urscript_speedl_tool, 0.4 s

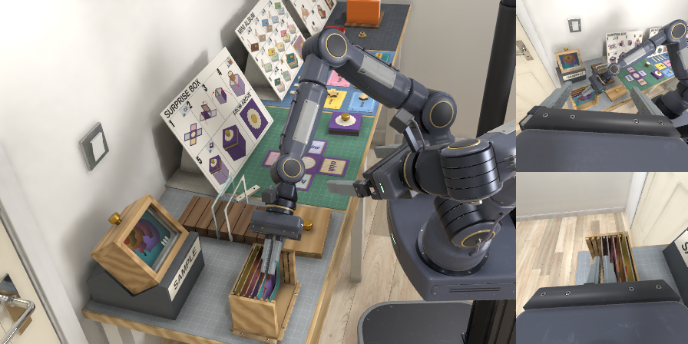R -57 934 863, -25 60 -76, -95 0 31, 5. L 119 605 773, -57 46 68, 75 -4 66, 110. Base. Camera 1072, -5 61 79, 100 9 0

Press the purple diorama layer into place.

speedl(in_tool([0.008, 0.000, -0.007, 0.00, 0.00, 0.00]), a=5) # right
rq_move(237) # right
speedl(in_tool([0.000, 0.000, 0.000, 0.00, 0.00, 0.00]), a=5) # left
rq_move(0) # left
set_base([0.000, 0.000, 0.000])
